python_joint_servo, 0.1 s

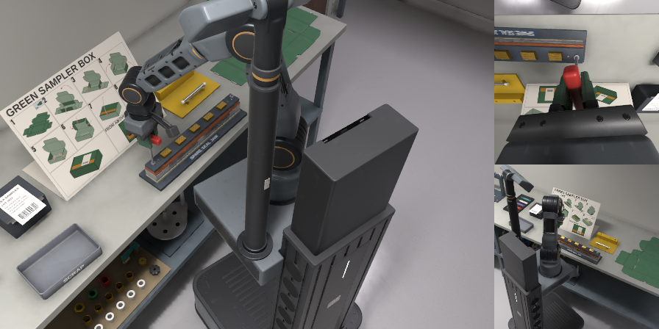R joints -42 9 123 0 48 14, 323 239 171, -1 0 -100, -48 88 0, 17. Torso joints 490. Base. Camera -544 569 1168, 50 -38 -77, -59 -81 2
arm.servo_j([-0.737, 0.151, 2.154, 0.001, 0.844, 0.240])
arm.gripper.move(0.017)
torso.move(0.490)
base.move(0.000, 0.000, 0.000)

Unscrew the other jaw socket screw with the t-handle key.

arm.servo_j([-0.737, 0.150, 2.159, 0.003, 0.840, -0.239])
arm.gripper.move(0.001)
